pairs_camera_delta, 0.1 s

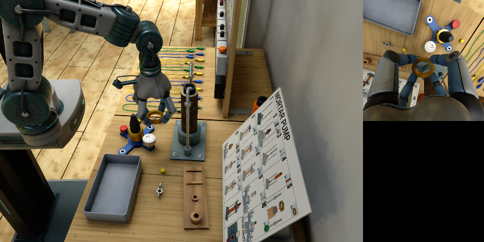R -84 -19 950, 1 75 67, 52 -58 63, 50, tips 0 -36 156, 34 0 157, 0 34 157, -35 0 157. Base. Camera 794, -1 -74 -67

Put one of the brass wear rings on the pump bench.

position x=+0 y=+53 z=+15 rotation rx=-0.1 ry=-4.1 rz=-3.7 grip=-14 thumb thumb_x=+0 thumb_y=+11 thumb_z=-4 index index_x=-18 index_y=+0 index_z=-7 middle middle_x=+0 middle_y=-18 middle_z=-7 ring ring_x=+18 ring_y=+0 ring_z=-7 | base forward=+0 left=+0 turn_left=+0.0
